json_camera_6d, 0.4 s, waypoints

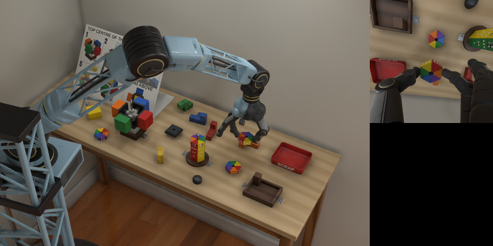R 229 46 2019, -2 75 66, -90 -30 32, 49, tips 0 -38 176, 30 95 176, 0 35 178, -30 95 176. Camera 1475, 0 -76 -66
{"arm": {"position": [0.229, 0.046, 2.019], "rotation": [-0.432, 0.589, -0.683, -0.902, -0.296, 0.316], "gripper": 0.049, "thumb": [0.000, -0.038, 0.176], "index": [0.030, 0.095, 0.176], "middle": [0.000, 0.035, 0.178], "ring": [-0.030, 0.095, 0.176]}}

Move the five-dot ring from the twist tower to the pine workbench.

{"arm": {"position": [0.239, 0.108, 2.072], "rotation": [-0.523, 0.559, -0.644, -0.853, -0.348, 0.390], "gripper": 0.034, "thumb": [0.000, -0.032, 0.175], "index": [0.030, 0.095, 0.176], "middle": [0.000, 0.025, 0.176], "ring": [-0.030, 0.094, 0.176]}}
